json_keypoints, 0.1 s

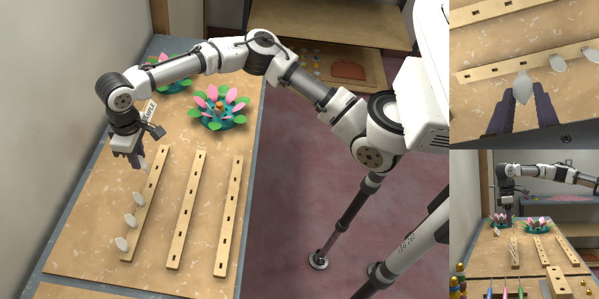R 812 69 941, -6 0 -100, 0 100 0, 25. Base. Camera 534 580 1652, 7 -63 -77, -99 -16 4
{"arm": {"points": [819.0, 69.8, 1061.2, 811.9, 46.8, 941.5, 812.0, 92.0, 941.3]}, "base": [0.0, 0.0, 0.000]}

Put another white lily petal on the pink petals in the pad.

{"arm": {"points": [819.4, 70.0, 1064.7, 812.0, 48.7, 945.0, 812.1, 90.2, 944.8]}}
